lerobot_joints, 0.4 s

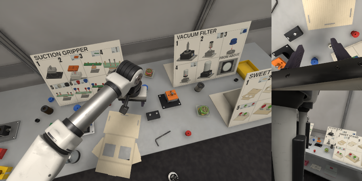R joints -44 108 85 118 71 85 -33, 639 -128 141, -1 -1 -100, 66 75 -1, 69. Torso joints 604. Base. Camera 445 -16 655, 41 -27 -87, -60 -80 -4
{"j1.pos": -43.8, "j2.pos": 108.5, "j3.pos": 85.2, "j4.pos": 118.0, "j5.pos": 71.1, "j6.pos": 85.3, "j7.pos": -33.2, "grip.pos": 63, "t1.pos": 604.0, "forward.pos": 0.0, "left.pos": 0.0, "turn_left.pos": 0.0}

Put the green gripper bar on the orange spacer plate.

{"j1.pos": -57.2, "j2.pos": 109.1, "j3.pos": 85.4, "j4.pos": 116.0, "j5.pos": 70.8, "j6.pos": 85.6, "j7.pos": -52.1, "grip.pos": 63, "t1.pos": 603.7, "forward.pos": -0.1, "left.pos": 0.1, "turn_left.pos": 0.0}
